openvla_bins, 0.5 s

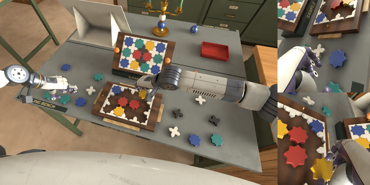R 26 9 680, 1 55 84, -76 -54 36, 25, tips 17 19 107, 16 75 108, 6 45 62, -10 43 56, -22 42 51. L -359 16 677, -6 52 85, -89 36 -29, 29, tips 16 -17 107, 16 -78 108, 6 -44 74, -10 -41 66, -22 -39 59. Head 8 57. Camera 631, 0 -54 -84

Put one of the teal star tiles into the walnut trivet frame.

106 127 145 128 123 122 27 128 124 130 127 131 130 128 128 128 128 128 128 128 128 128 104 135 150 125 132 116 76 128 128 128 128 128 128 128 128 128 128 128 128 128 128 128 128 128
